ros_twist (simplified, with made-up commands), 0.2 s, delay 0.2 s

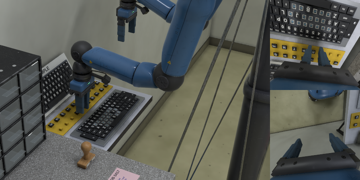R 512 -260 146, 0 0 -100, 0 100 0, 94. L 465 192 45, 0 0 -100, -1 100 0, 25. Base. Camera -233 1360 952, 33 -79 -52, -91 -42 5

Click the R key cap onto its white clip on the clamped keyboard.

right_twist: {linear: {x: 0.000, y: 0.000, z: 0.000}, angular: {x: 0.00, y: 0.00, z: 0.00}}
right_gripper: {position: 0.094}
left_twist: {linear: {x: 0.016, y: -0.003, z: -0.008}, angular: {x: 0.00, y: 0.00, z: 0.00}}
left_gripper: {position: 0.025}
cmd_vel: {linear: {x: 0.000, y: 0.000}, angular: {z: 0.00}}
